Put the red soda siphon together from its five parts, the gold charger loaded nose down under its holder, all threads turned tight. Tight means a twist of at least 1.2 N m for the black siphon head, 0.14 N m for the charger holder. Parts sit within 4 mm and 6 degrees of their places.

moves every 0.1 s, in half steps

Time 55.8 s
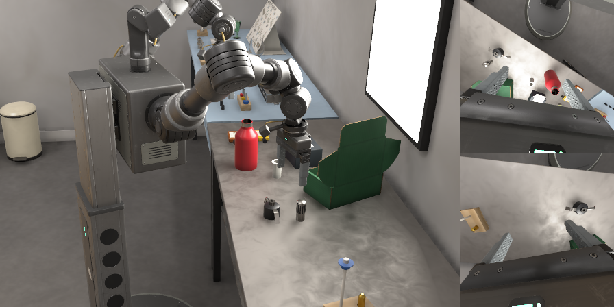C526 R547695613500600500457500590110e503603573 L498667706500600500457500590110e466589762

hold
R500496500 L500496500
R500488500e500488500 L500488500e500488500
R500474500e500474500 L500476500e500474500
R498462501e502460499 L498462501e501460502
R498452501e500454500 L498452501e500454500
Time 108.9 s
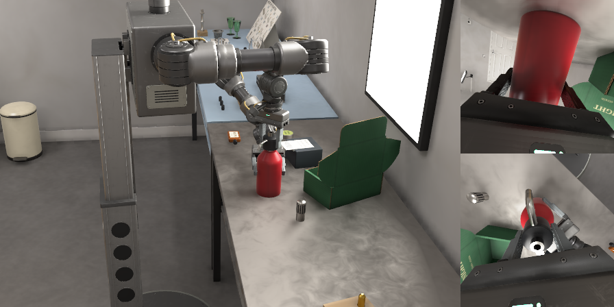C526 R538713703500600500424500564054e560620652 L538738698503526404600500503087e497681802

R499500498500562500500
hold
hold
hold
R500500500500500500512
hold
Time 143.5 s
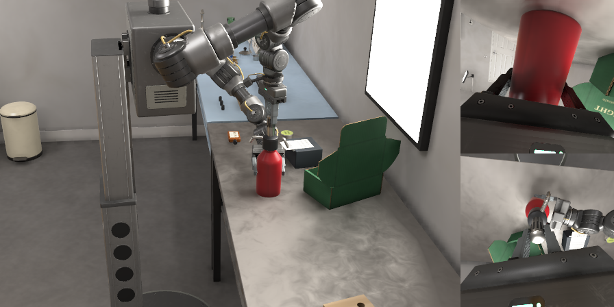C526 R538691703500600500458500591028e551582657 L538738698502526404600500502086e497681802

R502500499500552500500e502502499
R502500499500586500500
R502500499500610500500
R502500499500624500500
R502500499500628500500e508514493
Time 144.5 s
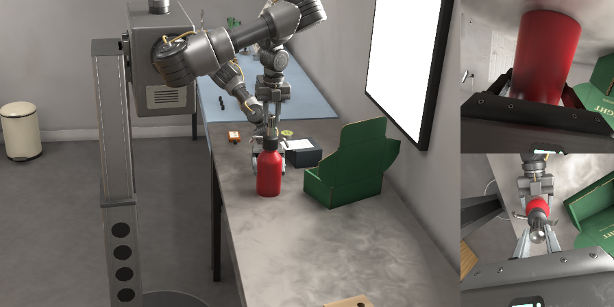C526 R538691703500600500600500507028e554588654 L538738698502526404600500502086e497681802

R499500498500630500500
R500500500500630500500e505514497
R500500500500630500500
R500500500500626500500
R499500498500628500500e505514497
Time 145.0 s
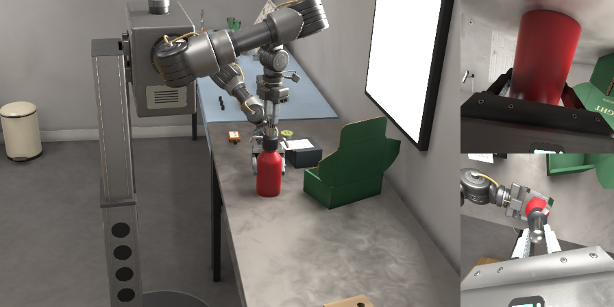C526 R538691703500600500551500414028e556592652 L538738698502526403600500502086e497681802

R499500498500630500500
R499500498500628500500
R500500500500628500500
R500500500500630500500e503512498
R500500500500630500500
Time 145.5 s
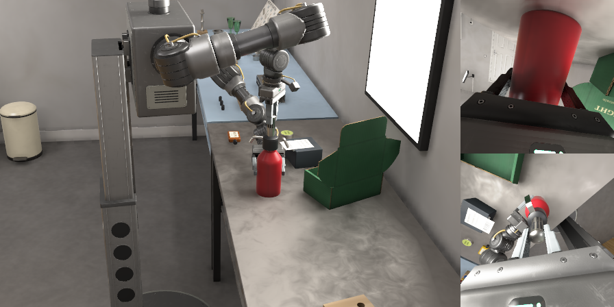C526 R538691703500600500446500416028e557596651 L538738698502526403600500502086e497681802

R500500500500630500500
R500500500500628500500
R500500500500628500500e498492504
R500500500500630500500e496484505
R500500500500630500500
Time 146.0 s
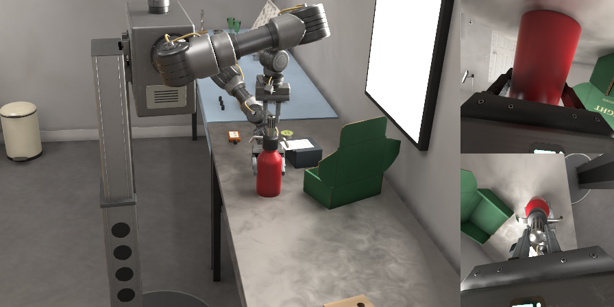C526 R538691703500600500401500511028e557597651 L538738698502526404600500502086e497681802

R500500500500622500500e504512495
R500500500500610500500
R500500500500584500500
R500500500500544500500e500500500
R500500500500514500500
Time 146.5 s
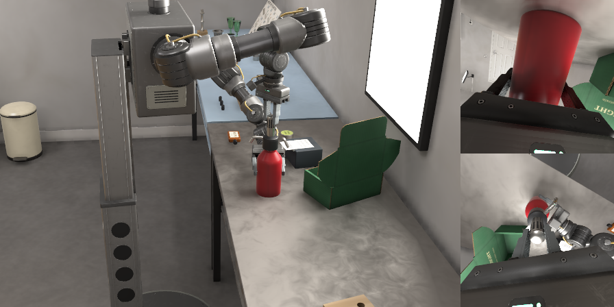C526 R538691703500600500430500572028e558599651 L538738698502526404600500502086e497681802

hold
hold
R500500500500500500510
R500500500500500500509
hold
hold
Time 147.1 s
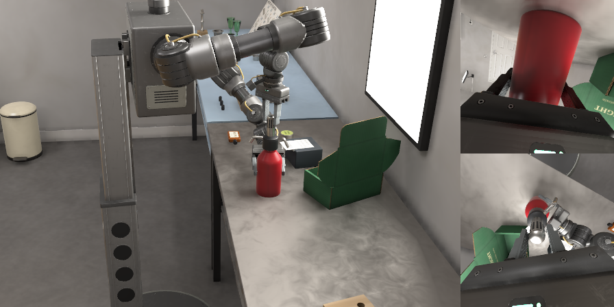C526 R538691703500600500431500572037e558599651 L538738698502526404600500502086e497681802

R502500499500496500500
R502500499500466500500
R502500499500432500500
R500500500500400500500
R500500500500382500500e497484502
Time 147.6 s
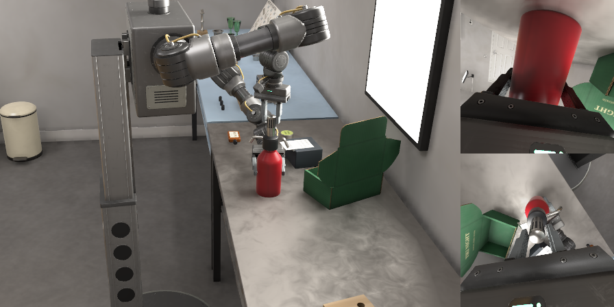C526 R538691703500600500404500529037e558598651 L538738698502526404600500502086e497681802

R502500499500374500500
R502500499500374500500
R500502500500372500500e494482506
R500500500500370500500
R500500500500372500500
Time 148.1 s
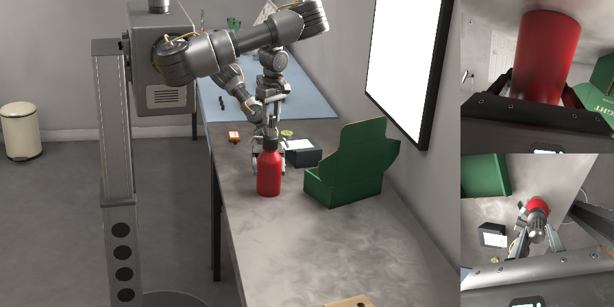C526 R538691703500600500430500428037e556594652 L538738698502526404600500502086e497681802

R500500500500372500500
R502500499500372500500e491482508
R502500499500370500500
R502500499500372500500
R500500500500370500500e494484506
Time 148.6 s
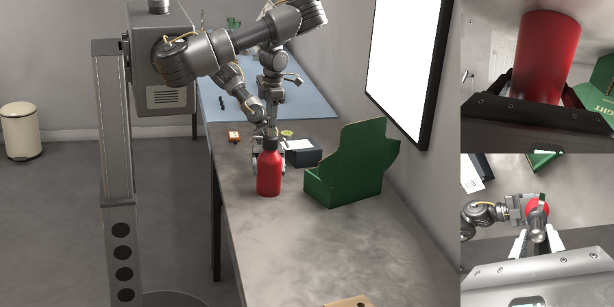C526 R538692703500600500532500405037e555590653 L538738698502526404600500502086e497681802

R502500499500372500500
R501500502500372500500
R500500500500370500500e491484505
R500500500501372502500
R502500499500370500500e490480506
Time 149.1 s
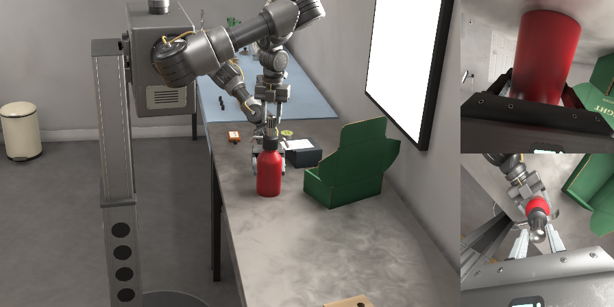C526 R538692703500600500599500486037e553586655 L538738698502526404600500502086e497681802

R502500499500372500500
R500500500500372500500
R500500500500372500500e491484508
R502500499500372500500
R502500499500372500500
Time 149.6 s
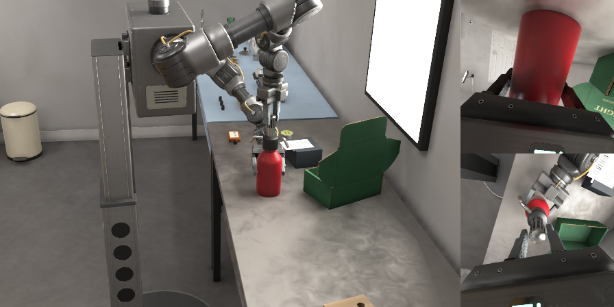C526 R538692703500600500557500582037e551582657 L538738698502526404600500502086e497681802

R500500500501372502500e489484509
R502500499500374500500
R500500500500382500500
R500500500500398500476
R500500500500436500500
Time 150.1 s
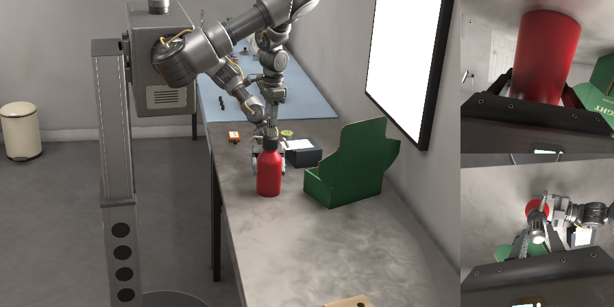C526 R538691703500600500464500593036e548579659 L538738698502526404600500502086e497681802

R502500499500472500500
hold
R500500500500504500500
R500500500500534500500
R500500500500570500500e503504498
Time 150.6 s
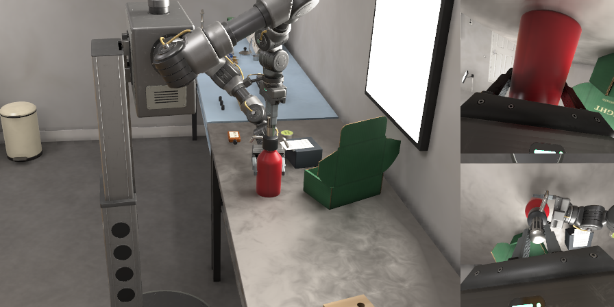C526 R538691703500600500471500596028e548579659 L538738698502526404600500502086e497681802

R502500499500602500500
R502500499500618500500
R502500499500626500500
R502500499500630500500e509514492
R502500499500630500500
